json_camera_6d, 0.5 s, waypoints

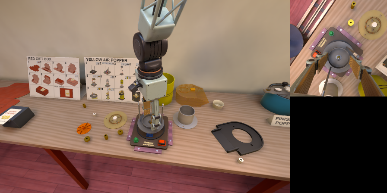R 26 105 619, 3 78 62, -36 -57 74, 82. Base. Camera 545, -3 -78 -62
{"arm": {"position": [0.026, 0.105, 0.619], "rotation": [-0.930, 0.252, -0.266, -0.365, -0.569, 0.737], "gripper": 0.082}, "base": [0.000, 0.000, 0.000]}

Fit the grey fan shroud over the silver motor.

{"arm": {"position": [0.026, 0.105, 0.619], "rotation": [-0.928, 0.251, -0.274, -0.370, -0.567, 0.735], "gripper": 0.094}, "base": [0.000, 0.000, 0.000]}
